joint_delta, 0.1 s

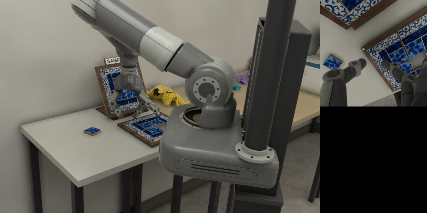R joints 6 62 -62 107 48 68 47, 386 -414 870, -1 0 -100, -96 -27 1, 36, tips 0 -30 176, 30 122 159, 0 29 178, -30 125 157. Torso joints 793. Base. Camera 52 917 1482, 14 -91 -39, -98 -17 6

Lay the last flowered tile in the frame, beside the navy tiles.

R433537471479515546684501t500500500i500504496m500500500r500500500 B500500500
